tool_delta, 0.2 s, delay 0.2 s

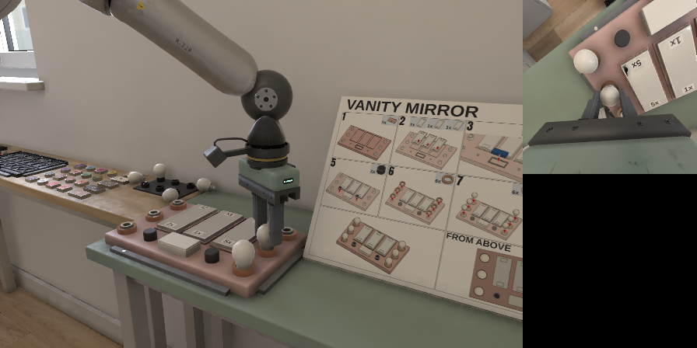R 8 284 578, 0 100 0, -53 0 85, 33. Base. Camera 1061, 0 30 95, 100 1 0

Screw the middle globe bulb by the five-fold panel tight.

R501500500500500502515 B500500500
